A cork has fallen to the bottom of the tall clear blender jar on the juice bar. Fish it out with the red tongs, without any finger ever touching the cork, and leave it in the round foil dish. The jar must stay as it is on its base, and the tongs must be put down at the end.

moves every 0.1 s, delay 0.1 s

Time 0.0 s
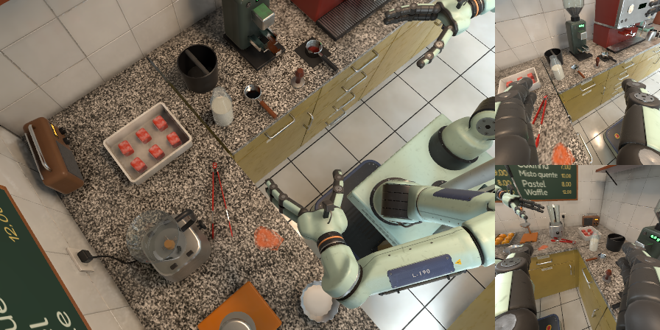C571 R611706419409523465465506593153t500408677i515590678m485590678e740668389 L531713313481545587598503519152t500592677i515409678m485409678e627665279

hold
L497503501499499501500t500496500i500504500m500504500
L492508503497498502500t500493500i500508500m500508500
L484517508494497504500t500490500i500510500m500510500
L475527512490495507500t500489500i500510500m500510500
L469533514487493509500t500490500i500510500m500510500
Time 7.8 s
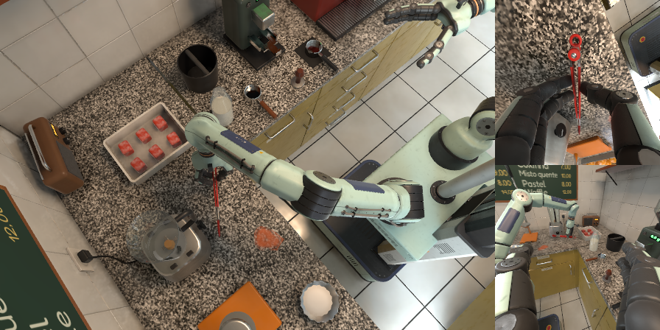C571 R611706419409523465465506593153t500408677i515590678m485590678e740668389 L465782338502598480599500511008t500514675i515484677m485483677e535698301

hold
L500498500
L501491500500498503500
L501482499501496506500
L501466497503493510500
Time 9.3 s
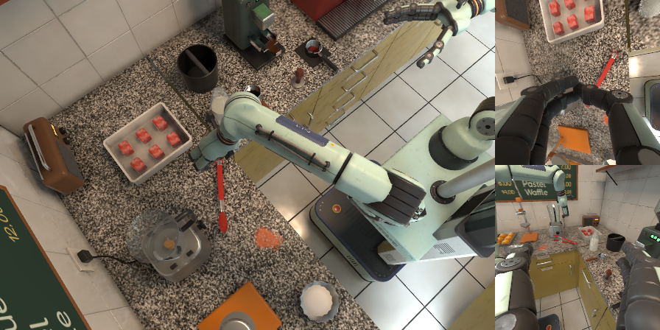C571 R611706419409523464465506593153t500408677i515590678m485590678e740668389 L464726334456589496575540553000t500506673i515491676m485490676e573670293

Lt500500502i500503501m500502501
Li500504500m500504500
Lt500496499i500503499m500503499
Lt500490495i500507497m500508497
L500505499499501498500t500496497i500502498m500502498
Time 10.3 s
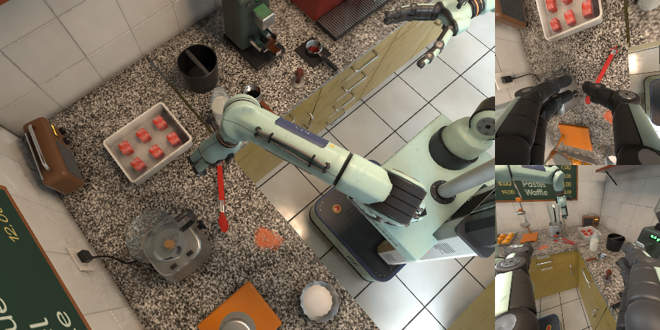C571 R611706419409523465465506593153t500408677i515590678m485590678e740668389 L466736332466594492583534544031t500527677i515473678m485475678e565673293

L505542493493510485500
L505542493493510485500
L505544493494510485500
L505546493494510485500e469523500
L504546494495510486500
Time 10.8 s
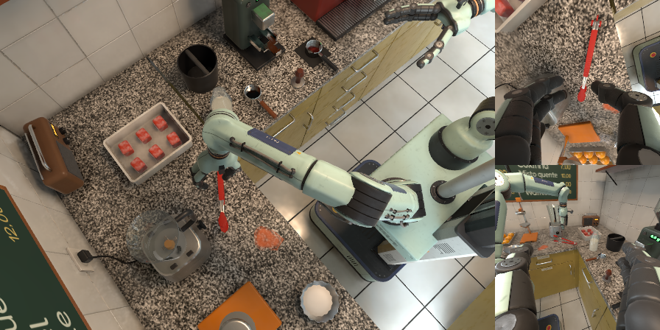C571 R611706419409523465465506593153t500408677i515590678m485590678e740668389 L469759328489598484596514524047t500536677i515465678m485466678e551683294

L503546494496508488500
L503544497498505492500
L502542499499502496500
L502537499
L503532499
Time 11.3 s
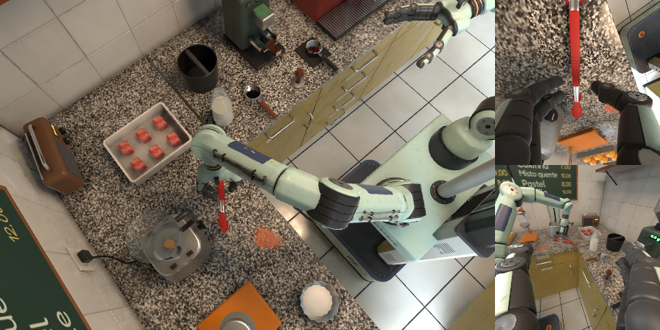C571 R611706419409523465465506593153t500408677i515590678m485590678e740668389 L471783326503598479599500513047t500536677i515465678m485466678e541692294

L505521500
L508512501
L511503502
L513498502e507494495
L514496502
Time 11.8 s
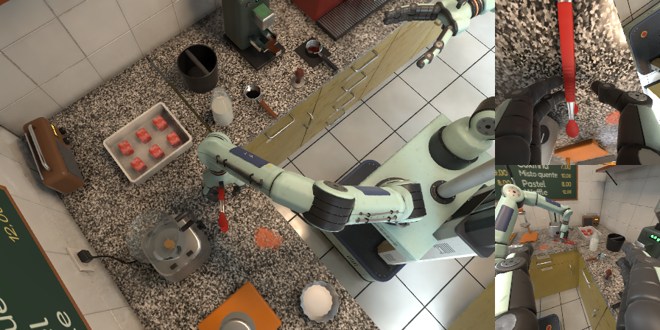C571 R611706419409523465465506593153t500408677i515590678m485590678e740668389 L475791326503598479599500513048t500536677i515465678m485466678e542692293

L515496501
L516496502
L516497502
L515498501
L513498501
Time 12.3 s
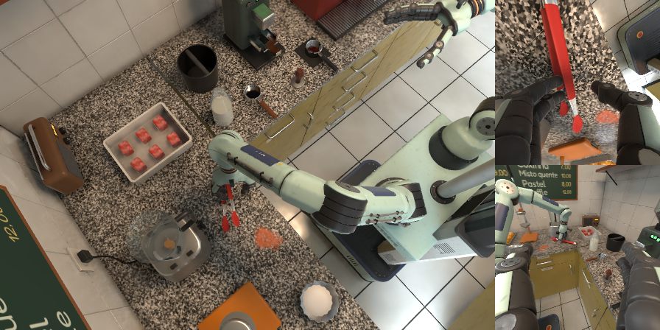C571 R611706419409523465465506593153t500408677i515590678m485590678e740668389 L483789327502598479599500513048t500536677i515465678m485466678e547687291

L509492501
L503484501
L494484512501499500500
L486490528502498500500
L481497538502496500500
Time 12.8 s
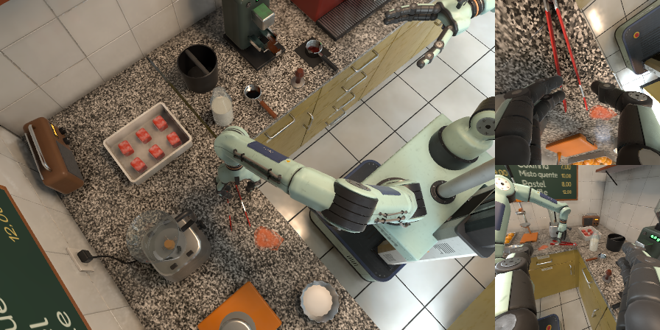C571 R611706419409523465465505593153t500408677i515590678m485590678e740668389 L484783331502598481599500514048t500536677i515465678m485466678e547686294

L479499540503496500500e475522517
L483499533503497500500e479519514
L488500524502498501500e486513512
L493500514
hold
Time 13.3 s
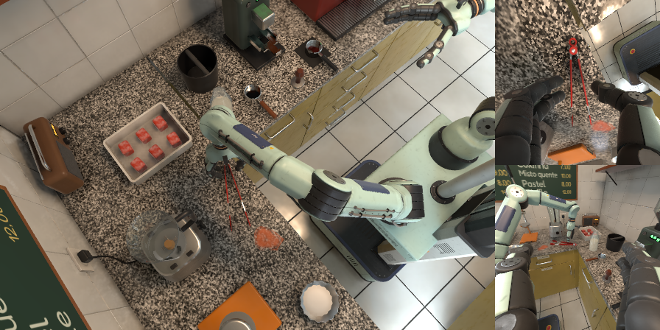C571 R611706419409523465465506593153t500408677i515590678m485590678e740668389 L476783348503599484598500520048t500536677i515465678m485466678e538694301

hold
L500499500500499500500
hold
L500500500500500500500
Lt500499500m500501500
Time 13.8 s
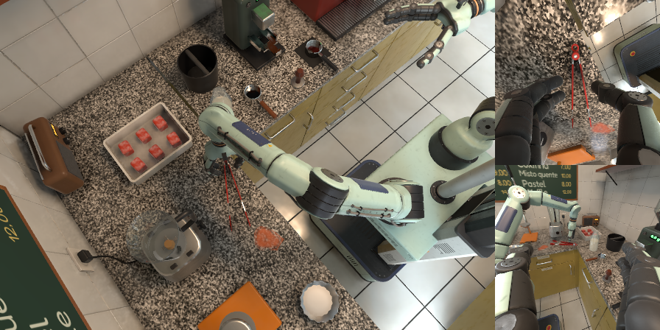C571 R611706419409523465465506593153t500408677i515590678m485590678e740668389 L475783348503599484598500521048t500536677i515465678m485466678e538695301

L501505497i500501500
L502512494500499500500
L503521491500498500500
L502528490
L502527492500499500500
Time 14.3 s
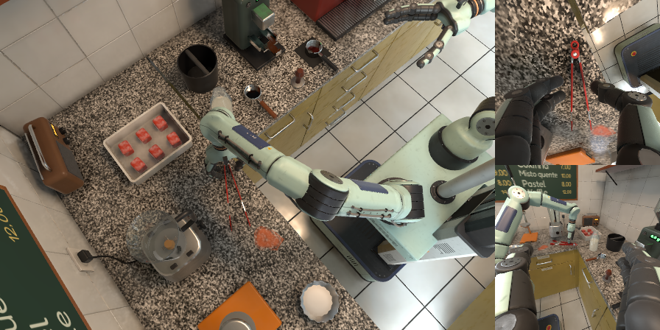C571 R611706419409523465465506593153t500408677i515590678m485590678e740668389 L476789346503599484598500522046t500535677i515466678m485466678e537696299

L501521497
L500511500
L500504500
hold
Lt500499500m500501500
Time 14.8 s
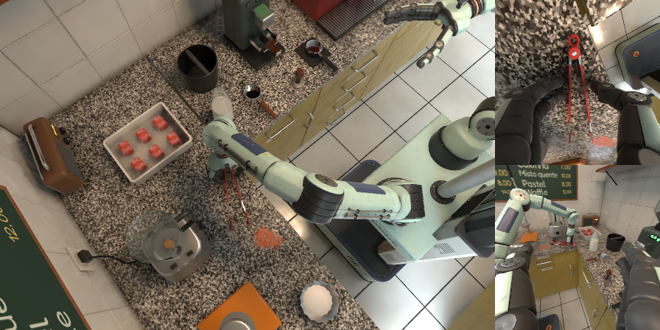C571 R611706419409523465465506593153t500408677i515590678m485590678e740668389 L476797344503599484597500522046t500535677i515466678m485466678e536697299

Lt500495500i500504500m500504500
Lm500505500
Lt500495500i500505500m500505500
Lt500495500i500505500m500505500
Lt500495500i500504500m500505500
Lt500495500i500504500m500505500
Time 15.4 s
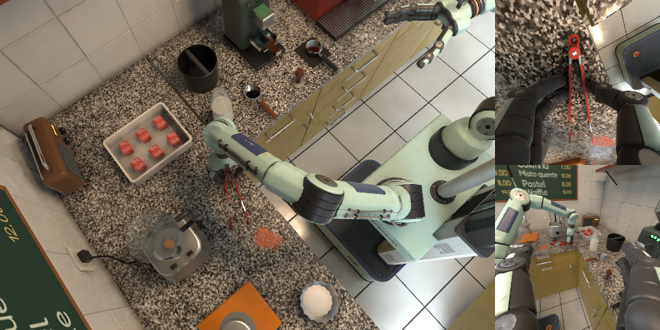C571 R611706419409523465465506593153t500408677i515590678m485590678e740668389 L476797344503599484597500522033t500528677i515472678m485472678e536697299

Lt500495500i500504500m500501500
Lt500499500i500504501
Li500504500
Lt500501499i500505500m500500499
Li500506499
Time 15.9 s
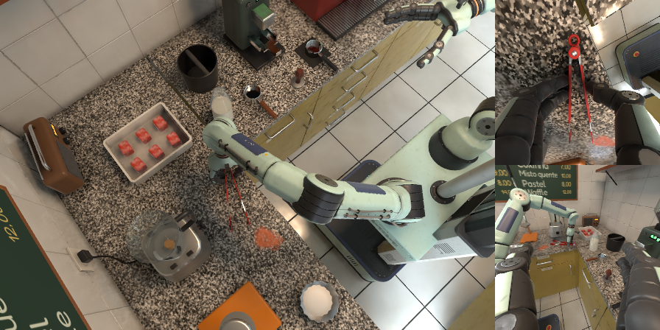C571 R611706419409523465465506593153t500408677i515590678m485590678e740668389 L476797344503599484597500522029t500527677i515477678m485473678e536697299

Lt500493498i500504499m500505499
Lt500484495i500509497m500511497
Lt500476491i500514494m500517495
Li500515494
Li500515495m500514496
L500499500t500488496i500513496m500511497
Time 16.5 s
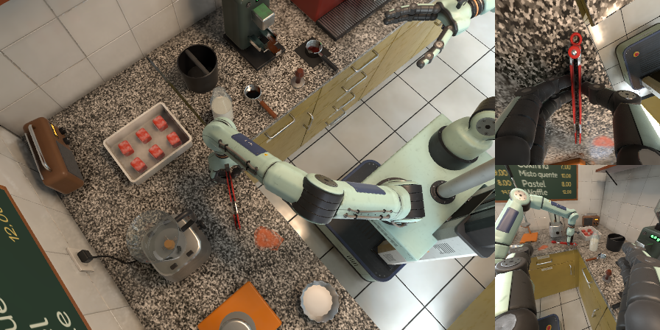C571 R611706419409523465465506593153t500408677i515590678m485590678e740668389 L476797344503599484597500522009t500514673i515484676m485482676e536697299

L500497500
L500496500m500511496
L500496500t500486494i500513495m500512496
L500496500i500514495
L500496500
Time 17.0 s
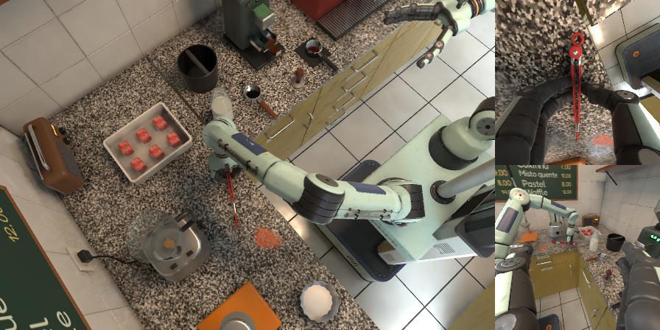C571 R611706419409523465465506593153t500408677i515590678m485590678e740668389 L476796344503599485597500522008t500515674i515485676m485483676e536697299

L500495500
L501495500
L501494500
L500493501
L500489501e501499498
